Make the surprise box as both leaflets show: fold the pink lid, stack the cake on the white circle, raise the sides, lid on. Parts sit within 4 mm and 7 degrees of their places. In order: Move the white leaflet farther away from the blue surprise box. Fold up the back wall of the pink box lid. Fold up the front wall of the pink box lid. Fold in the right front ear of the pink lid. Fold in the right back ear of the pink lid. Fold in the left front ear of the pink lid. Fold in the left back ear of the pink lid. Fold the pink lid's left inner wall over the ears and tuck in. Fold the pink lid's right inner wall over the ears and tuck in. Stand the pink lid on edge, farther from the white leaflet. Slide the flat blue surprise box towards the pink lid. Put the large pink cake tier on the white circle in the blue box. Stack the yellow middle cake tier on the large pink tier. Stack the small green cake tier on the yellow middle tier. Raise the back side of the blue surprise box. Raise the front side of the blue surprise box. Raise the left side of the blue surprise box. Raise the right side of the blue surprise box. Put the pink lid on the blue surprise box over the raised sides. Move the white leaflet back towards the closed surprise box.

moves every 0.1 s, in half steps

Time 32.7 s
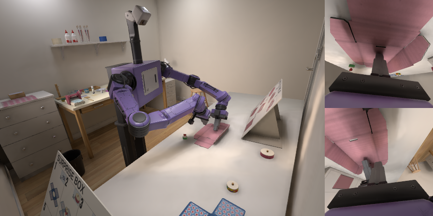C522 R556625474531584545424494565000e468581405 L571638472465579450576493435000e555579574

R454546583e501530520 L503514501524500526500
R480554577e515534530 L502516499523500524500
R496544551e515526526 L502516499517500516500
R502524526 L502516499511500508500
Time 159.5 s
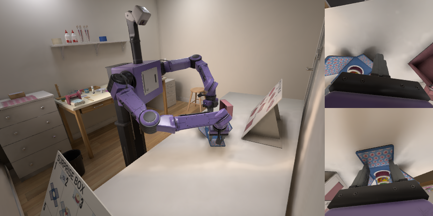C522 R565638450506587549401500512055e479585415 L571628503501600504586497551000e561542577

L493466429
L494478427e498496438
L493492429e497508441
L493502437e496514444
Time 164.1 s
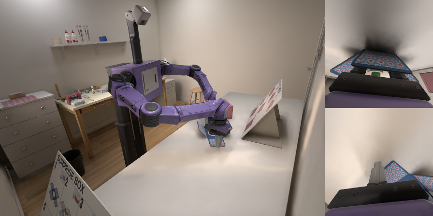C522 R562636429499600496428502569000e482574411 L568638480494586450599500488055e559562586

R507532505
R505524506
R504514507
R503508510
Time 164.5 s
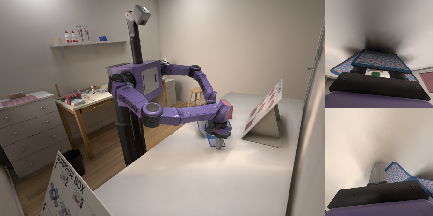C522 R563640430499600496427502568000e483575413 L568638480494586450599500488055e559562586

R504504512
R504504516e501508506
R505500513
R503494510
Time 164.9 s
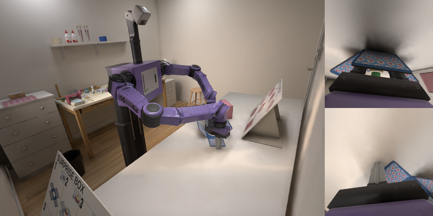C522 R563640431499600495427503568000e483576413 L568638480494586450599500488055e559562585

R503484510
R504472512
R504462516
R505452524
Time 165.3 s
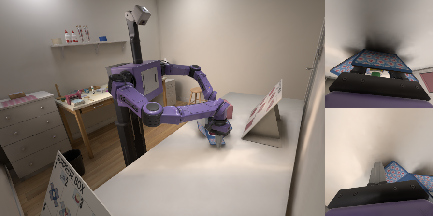C522 R563636431499600495427503568000e483574413 L568638480494587450599500489055e559562586

R505448536e509484500
R506444546e512486505
R507450559
R508456570
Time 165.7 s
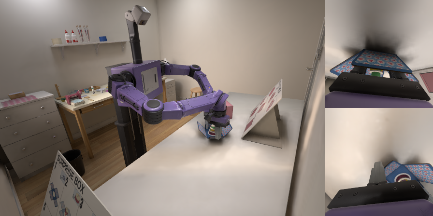C522 R564626437500600495427503568000e485571413 L568638480495587450599500489055e559562586

R509472576
R509486576
R510494569e522500527
R507504562
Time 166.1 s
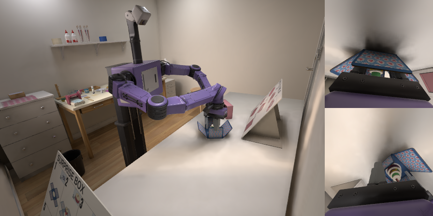C522 R565622450500600496427502568000e490568417 L568638480494586450599500489055e559562586

R506510551
R504510534
R503502496
R499494453
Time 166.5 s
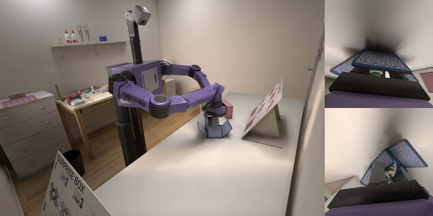C522 R566624456499600496426502568000e492569420 L568638480494586450599500489055e559562586

R495496420e471500465
R492500405e465504462
R494492409e467500465
R493480420e473490469
